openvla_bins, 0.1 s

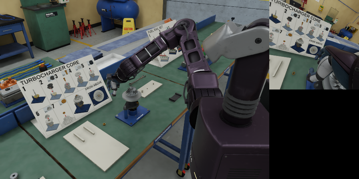R -116 18 967, -23 88 42, -43 -48 76, 17, tips 14 18 91, 14 60 91, 5 36 62, -8 34 56, -18 33 50. Base. Camera 716, -3 -84 -54

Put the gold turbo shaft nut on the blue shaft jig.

121 143 135 132 123 115 52 128 128 128 128 128 128 128 128 128 128 128 128 128 128 128 128 128 128
